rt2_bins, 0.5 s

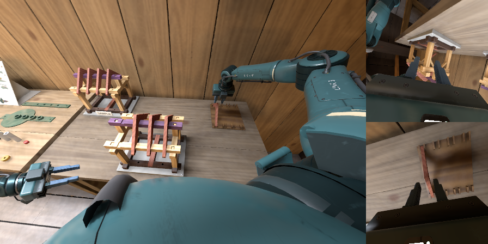R 550 -488 146, 23 -13 -97, -50 -87 0, 32. L 433 275 132, 0 -91 -41, 100 0 0, 38. Base. Head -25 48. Camera 100 -33 619, 61 -28 -74, -42 -91 0

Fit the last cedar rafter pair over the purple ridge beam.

0 138 123 93 128 129 128 180 128 128 128 128 128 128 167 128 128 128 128 128
